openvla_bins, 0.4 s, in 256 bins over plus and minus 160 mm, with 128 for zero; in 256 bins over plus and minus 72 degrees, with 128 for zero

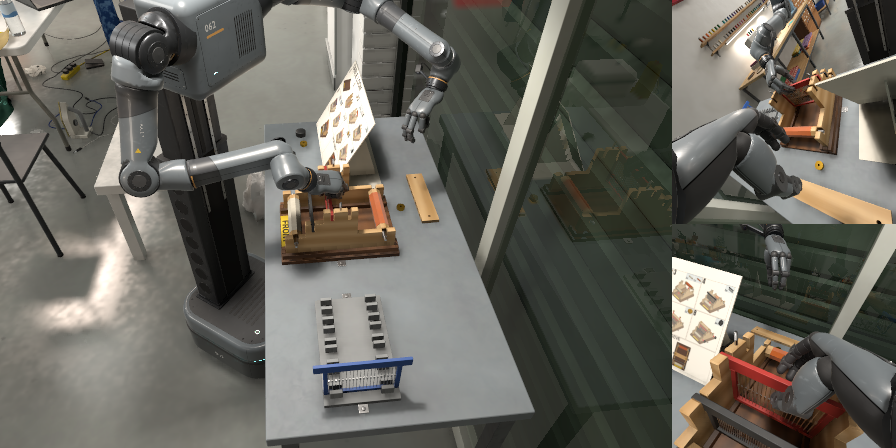R -21 -95 1433, 1 34 94, 98 -17 5, 26, tips 16 25 123, 25 69 125, 6 68 124, -13 40 66. L 244 -277 1510, 1 79 61, 65 -47 59, 52, tips 17 -12 124, 27 -81 125, 6 -81 125, -13 -40 66. Base. Camera 1105, 0 -71 -70

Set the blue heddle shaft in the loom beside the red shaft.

129 111 99 128 130 130 70 128 128 128 128 128 128 128 128 128 128 128 128 128 128 128 128 128 128 138 128 128 128 128 128 128 128 128 128 128 128 128 128 128 128
